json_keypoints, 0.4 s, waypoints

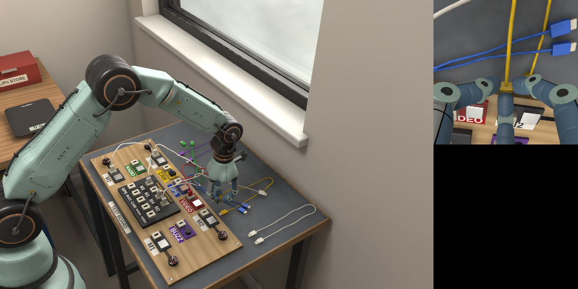R 453 -232 43, -8 1 -100, -65 -76 4, 10, tips 0 -14 145, 11 9 145, -10 5 145. Base. Camera -279 -744 934, 64 46 -61, 58 -81 0
{"arm": {"points": [462.0, -234.0, 162.2, 462.4, -221.0, 42.0, 443.0, -243.8, 43.2], "thumb": [0.0, -13.6, 145.5], "index": [11.1, 8.6, 145.4], "middle": [-10.0, 5.5, 144.7]}, "base": [0.0, 0.0, 0.000]}

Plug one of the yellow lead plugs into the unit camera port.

{"arm": {"points": [462.4, -231.8, 170.7, 459.5, -222.6, 50.6, 446.6, -237.9, 51.4], "thumb": [0.0, -4.3, 140.6], "index": [1.2, -3.7, 138.4], "middle": [-3.9, 2.4, 141.3]}}
